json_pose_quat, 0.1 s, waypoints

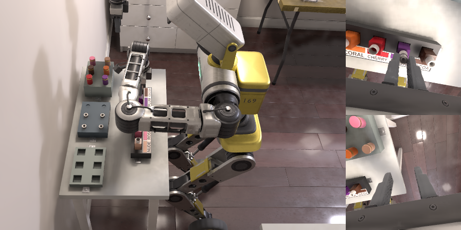R 424 -343 205, 0 0 -100, 0 -100 0, 40. L 324 -67 101, 0 0 -100, 1 -100 0, 15. Base. Camera 301 938 1153, -8 -64 -76, -100 3 8
{"right": {"position": [0.424, -0.343, 0.205], "rotation": [0.000, 1.000, 0.000, 0.000], "gripper": 0.040}, "left": {"position": [0.324, -0.067, 0.101], "rotation": [0.002, 1.000, 0.003, 0.001], "gripper": 0.015}, "base": [0.000, 0.000, 0.000]}

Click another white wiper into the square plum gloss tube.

{"right": {"position": [0.423, -0.342, 0.206]}, "left": {"position": [0.324, -0.067, 0.092], "rotation": [-0.001, 1.000, 0.003, 0.000], "gripper": 0.000}}
